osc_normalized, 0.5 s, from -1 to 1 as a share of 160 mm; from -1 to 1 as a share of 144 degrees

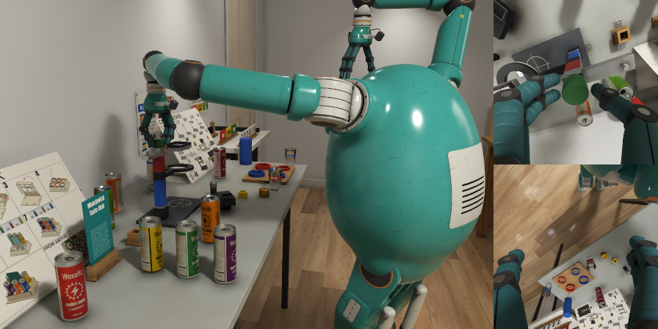R 243 -183 462, 0 0 -100, 0 100 0, 126, tips 0 -75 146, 12 74 147, -12 74 147. L 549 399 265, 0 3 -100, -21 98 3, 38, tips 0 28 145, 12 -27 146, -12 -27 147. Base. Camera -602 1010 523, 74 -62 -25, -64 -77 0

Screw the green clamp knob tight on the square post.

[0.000, 0.000, 0.000, 0.000, 0.000, 0.000, -1.00, 0.000, 0.000, 0.000, 0.000, 0.000, 0.000, 0.000, 0.000, 0.000, -0.002, -0.003, 0.001, 0.001, -0.007, 0.265, 0.66, 0.000, -0.060, -0.001, 0.000, 0.051, 0.000, 0.000, 0.057, 0.000, 0.000, 0.000, 0.000]
